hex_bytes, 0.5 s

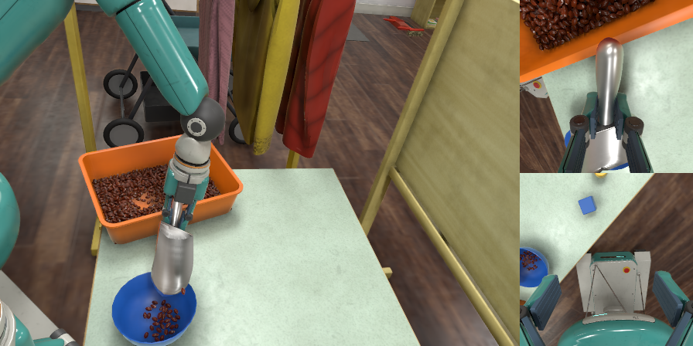R -160 403 133, 0 100 0, -60 0 -80, 96. L -89 587 550, -18 98 -10, 98 19 7, 16. Camera 684, 8 62 78, 99 -13 0

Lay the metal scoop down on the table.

800800800800800800000829D3F8824C185B8DCFF4
